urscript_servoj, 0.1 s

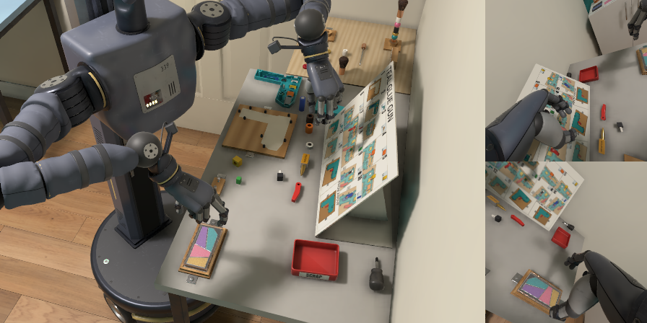R joints 111 57 -110 139 -117 59 -118, 412 -132 147, 0 0 -100, 87 49 0, 84, tips 15 -3 124, 24 97 126, 7 96 125, -10 40 66, -22 39 60. L joints 80 76 -60 133 82 -76 34, 430 250 223, 0 0 -100, -92 38 0, 29, tips 15 -25 125, 23 -68 126, 6 -69 126, -10 -40 66, -21 -39 60. Torso joints 611. Base. Camera 1003 -591 1099, -49 49 -72, 71 71 0
servoj([1.9344, 1.0022, -1.9229, 2.4328, -2.0446, 1.0288, -2.0595]) # right
rq_move(31) # right
set_thumb([0.015, -0.003, 0.124]) # right
set_index([0.024, 0.097, 0.126]) # right
set_middle([0.007, 0.096, 0.125]) # right
set_ring([-0.010, 0.040, 0.066]) # right
set_little([-0.022, 0.039, 0.060]) # right
servoj([1.3978, 1.3344, -1.0387, 2.3158, 1.4304, -1.3289, 0.5987]) # left
rq_move(178) # left
set_thumb([0.015, -0.025, 0.125]) # left
set_index([0.023, -0.068, 0.126]) # left
set_middle([0.006, -0.069, 0.126]) # left
set_ring([-0.010, -0.040, 0.066]) # left
set_little([-0.021, -0.039, 0.060]) # left
set_torso([0.611])
set_base([0.000, 0.000, 0.0000])

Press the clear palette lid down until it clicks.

halt
